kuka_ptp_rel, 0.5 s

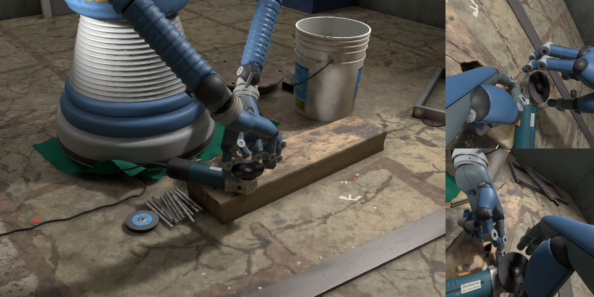R joints 57 2 59 31 -24 -31 -94, 648 13 187, 0 0 -100, 15 99 0, 119, tips 26 2 198, 41 147 200, 11 147 200, -18 65 106. L joints 27 27 90 63 -93 11 80, 523 22 175, 15 -95 -26, -67 -29 68, 0, tips 55 -124 151, 50 -176 193, 10 -65 103, -18 -60 95. Torso joints 21. Camera 1628 -857 976, -68 54 -49, 61 79 1

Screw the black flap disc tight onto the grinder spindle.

R: PTP_REL {A1 -0.73, A2 -0.81, A3 0.73, A4 -2.51, A5 0.36, A6 -1.85, A7 -1.64}
R: GRIP(118.9)
L: PTP_REL {A1 0.12, A2 -0.11, A3 -0.25, A4 -0.23, A5 -0.24, A6 0.14, A7 0.44}
